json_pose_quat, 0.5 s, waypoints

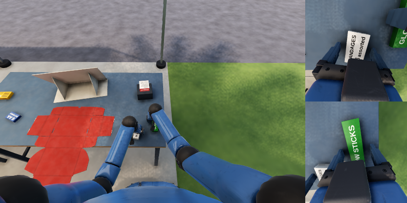R 566 -17 800, 21 -1 -98, 0 -100 1, 81. L 482 113 803, 20 -4 -98, -18 -98 0, 93. Base. Head 0 54. Camera 104 0 1672, 59 0 -81, 0 -100 0
{"right": {"position": [0.566, -0.017, 0.800], "rotation": [0.004, 0.994, -0.001, 0.105], "gripper": 0.081}, "left": {"position": [0.482, 0.113, 0.803], "rotation": [0.008, 0.990, -0.092, 0.103], "gripper": 0.093}, "base": [0.000, 0.000, 0.000], "head": [-0.001, 0.943]}

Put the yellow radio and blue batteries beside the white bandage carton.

{"left": {"position": [0.480, 0.118, 0.840], "rotation": [0.009, 0.990, -0.100, 0.103]}, "head": [0.001, 0.943]}
